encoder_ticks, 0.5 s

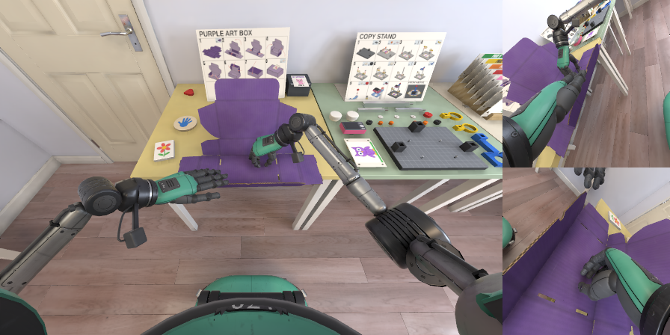R joints 44 17 -36 79 62 -77 -61, 534 -41 778, 11 -2 -99, 3 100 -1, 14, tips 15 33 124, 21 61 125, 4 62 125, -12 62 122, -27 64 110. L joints -14 47 -1 138 60 -58 -22, 349 151 833, 10 -13 -99, -59 79 -17, 30, tips 55 -104 74, 27 -144 97, 5 -154 102, -18 -144 98, -40 -120 88. Torso joints 235. Base. Head 0 45. Camera 135 0 1279, 61 0 -79, 0 -100 0
2549,2245,1640,2943,2749,1175,1354,14,15,33,124,21,61,125,4,62,125,-12,62,122,-27,64,110,1890,2588,2039,3617,2732,1383,1800,30,55,-104,74,27,-144,97,5,-154,102,-18,-144,98,-40,-120,88,235,0,0,2048,2049,2560

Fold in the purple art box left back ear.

2546,2240,1632,2924,2739,1186,1346,25,14,32,124,22,82,128,4,62,125,-12,62,122,-27,64,110,1879,2670,2212,3491,3013,1298,1578,30,55,-104,74,27,-143,97,5,-154,102,-18,-144,98,-40,-123,85,235,0,0,2048,2049,2560
